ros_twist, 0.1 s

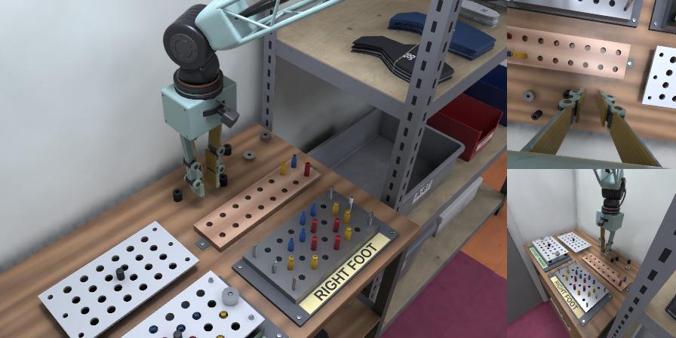R 881 588 912, 0 0 -100, -20 98 0, 30. Base. Camera 153 950 1688, 61 -41 -68, -54 -84 1

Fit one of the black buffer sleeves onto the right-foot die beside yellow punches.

twist: {linear: {x: 0.066, y: -0.159, z: 0.002}, angular: {x: 0.00, y: 0.00, z: 0.00}}
gripper: {position: 0.030}
cmd_vel: {linear: {x: 0.000, y: 0.000}, angular: {z: 0.00}}
